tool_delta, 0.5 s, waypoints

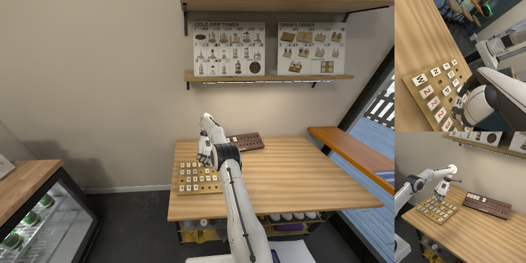R 38 709 655, -32 95 0, 33 11 -94, 17, tips 22 41 176, 21 95 178, 9 63 90, -14 60 81, -31 59 73. Base. Camera 805, 0 57 82, 100 0 0

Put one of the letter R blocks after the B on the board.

R526460475533442429485t501511497i502488497m500501499r500502498l500500500 B500500500
